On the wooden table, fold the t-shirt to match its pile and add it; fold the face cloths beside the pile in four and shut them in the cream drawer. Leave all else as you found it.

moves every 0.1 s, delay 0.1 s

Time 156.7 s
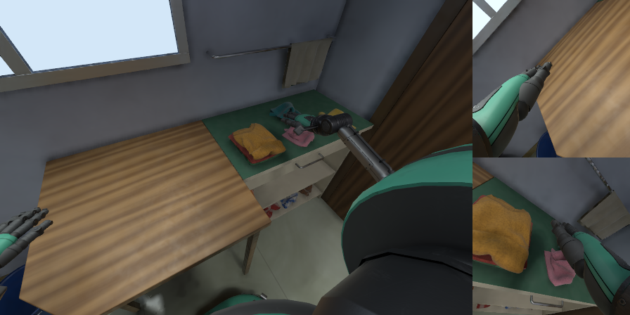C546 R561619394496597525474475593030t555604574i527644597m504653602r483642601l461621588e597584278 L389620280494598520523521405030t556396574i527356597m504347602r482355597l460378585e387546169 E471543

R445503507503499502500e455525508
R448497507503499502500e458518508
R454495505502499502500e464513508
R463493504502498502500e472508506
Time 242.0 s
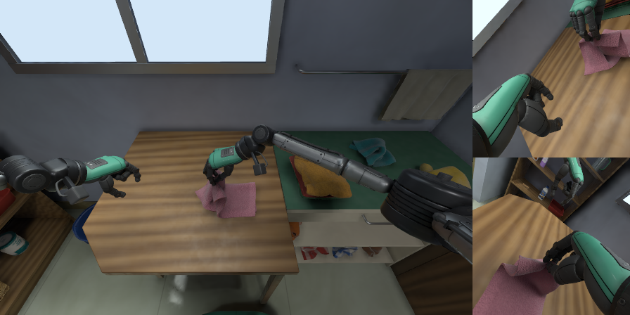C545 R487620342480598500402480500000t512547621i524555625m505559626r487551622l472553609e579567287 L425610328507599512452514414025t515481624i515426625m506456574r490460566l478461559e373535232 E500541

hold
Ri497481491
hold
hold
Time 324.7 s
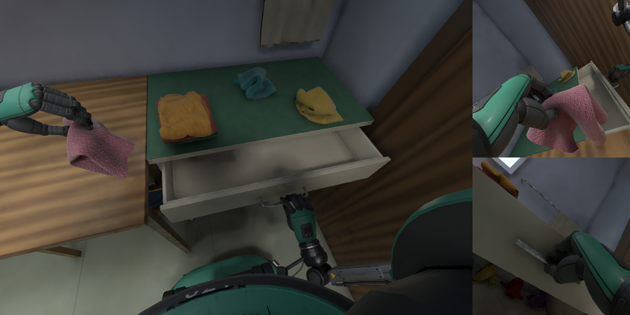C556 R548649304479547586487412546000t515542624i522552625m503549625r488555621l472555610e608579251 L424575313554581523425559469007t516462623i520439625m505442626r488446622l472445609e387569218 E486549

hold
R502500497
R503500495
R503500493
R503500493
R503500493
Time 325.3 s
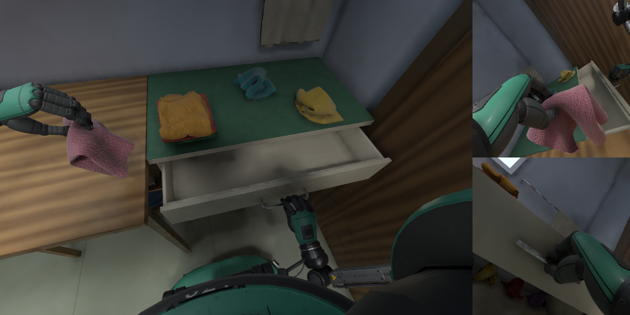C556 R548649303479547586487412546000t515542624i522552625m503549625r488555621l472555610e608579251 L424575313554581523425559469007t516462623i520439625m505442626r488446622l472445609e387569218 E486549

R503500493
R503500493
R503500493
R503500493i497480490r500498500l500494498
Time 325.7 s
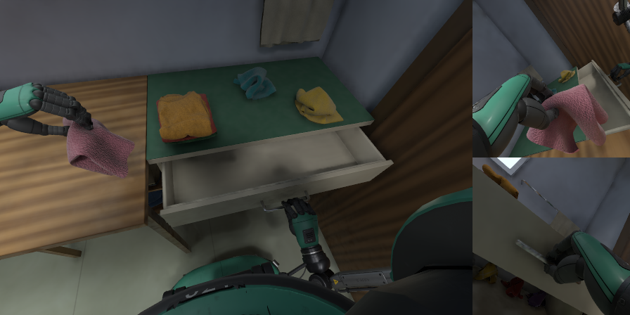C556 R549649301479547586487412546000t515542624i522552625m503549625r488555621l472555610e609579250 L424575313554581523425559469007t516462623i520439625m505442626r488446622l472445609e387569218 E486549

R504500493
R504500493
R503500493
R503500493t502532483r500497499l500494498
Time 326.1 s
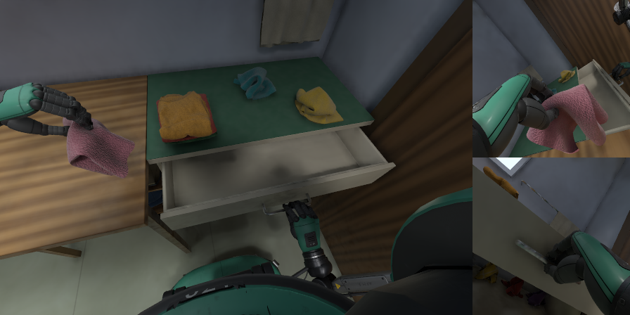C556 R549649298479547586487412546000t515542624i522552625m503549625r487555621l472554609e609579249 L424575313554581523425559469007t516462623i520439625m505442626r488446622l472445609e387569218 E486549

R503500493
R503500493
R504500493
R504500493
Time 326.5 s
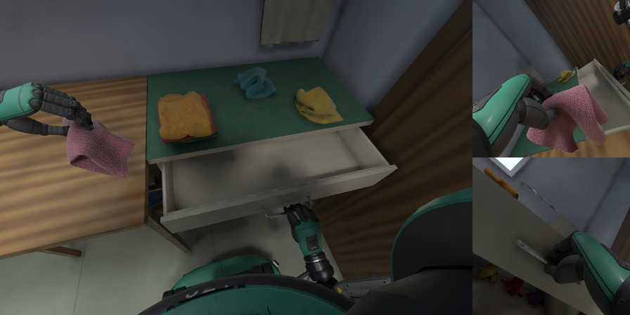C556 R550649296479547586487412546000t515542624i522552625m503548625r487554621l472554609e609579249 L424575313554581523425559469007t516462623i520439625m505442626r488446622l472445609e387569218 E486549

R503500493
R503500493
R503500493
R503500494
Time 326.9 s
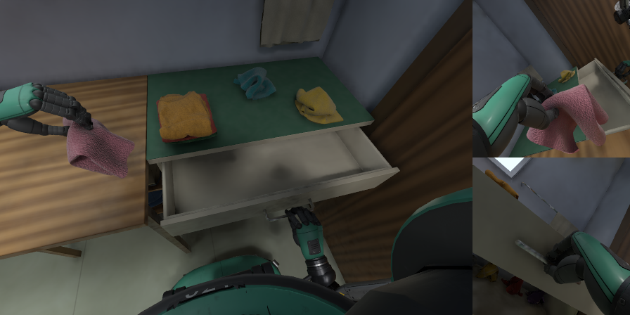C556 R550649293479547586487412546000t515542624i522552625m503548625r487554621l472554609e609579248 L424575313554581523425559469007t516462623i520439625m505442626r488446622l472445609e387569218 E486549

hold
hold
hold
R500500500500500500500i497480490m502493496r501497499l501493498
hold
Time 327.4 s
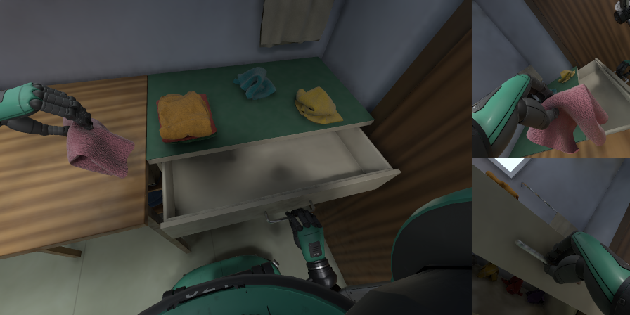C556 R551649292479547586487412546000t515542624i522552625m503548625r487554621l472554609e609579247 L424575313554581523425559469007t516462623i520439625m505442626r488446622l472445609e387569218 E486549

hold
Ri498481491m501495498
R500500500500500500500
Rm500496498l502493498
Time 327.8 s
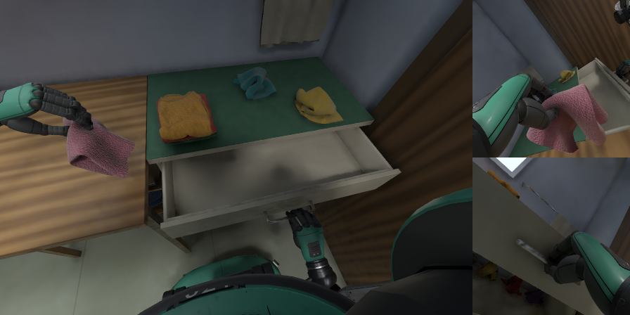C556 R551649292480547586485412545000t515542624i521552625m505548625r488553621l472553609e609579247 L424575313554581523425559469007t516462623i520439625m505442626r488446622l472445609e387569218 E486549

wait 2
Rt502529485i498482491
Rt500514495i499492497m500498499r500499500l501497499
Rt500499500i501500500m501500500r500501500l500501500
Ri501501500m500501500
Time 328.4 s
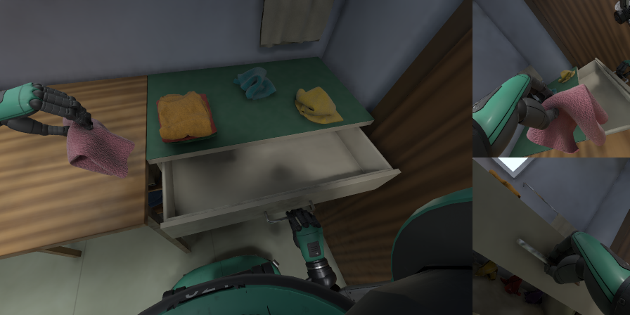C556 R550649292481547586484412545000t515541624i521552625m504548625r488553622l472553610e609579247 L424575313554581523425559469007t516462623i520439625m505442626r488446622l472445609e387569218 E486549

Rt500499500i500502500m500502500r500502500l500502500
Rt500499500i500502500m500503500r500503500l500502500
Rt500497500i500503500m500504500r500504500l499504500
Rt500490500i500509500m500512500r500509500l500512499
Rt500485500i500514500m500514500r500512500l501515499
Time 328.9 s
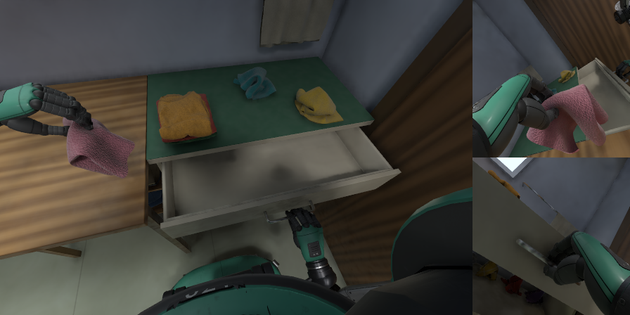C556 R550649292480548586485412545000t515538624i522555626m504552625r488557621l472556610e609579247 L424575313554581523425559469007t516462623i520439625m505442626r488446622l472445609e387569218 E486549

Rt500482500i500517500m500516500r500515500l501516500
Rt500488500m500514500l500511500
Rt500494500r500507500
Ri499502500l500503500
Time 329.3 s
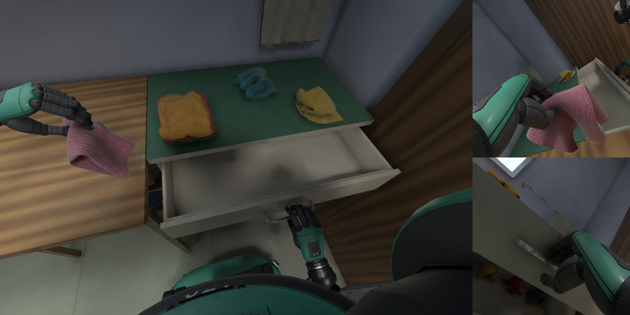C556 R550649292480548586485412545035t515521624i522572626m504569625r488572622l472574610e609579247 L424575313554581523425559469007t516462623i520439625m505442626r488446622l472445609e387569218 E486549

hold
hold
hold
R505495488499500504500 L500500498
R509489477499500505500 L501500497
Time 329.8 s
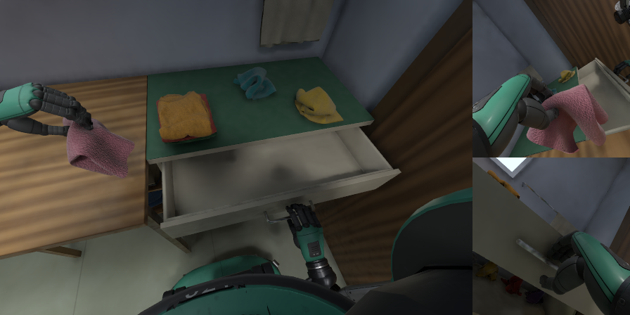C556 R550649292480547586485412545040t515519624i521574626m504574625r488575622l472577610e609579247 L424575313554581523425559469007t516462623i520439625m505442626r488446622l472445609e387569218 E486549

R508479479500498504500 L503499495
R506470488502496503500 L505499494500501500500
R506462496503495503500 L510500494500502500500
R506457500503494502500 L515500494499502500500
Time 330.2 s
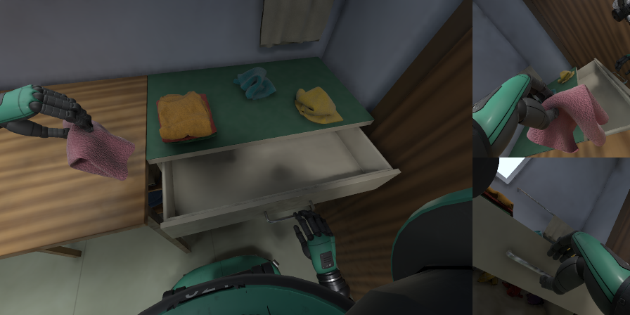C556 R553643285476547585489412546040t515519624i521574626m504574625r488575622l472577610e614573247 L425575312554581523425559469007t516462623i520439625m505442626r488446622l472445609e387569216 E486549

R504455506 L518500494499502500500
R501455512501498501500 L520500494500502500500
R498458519 L523500494500502500500
R497463524t500501500r500499500l500499500 L524500495500502500500
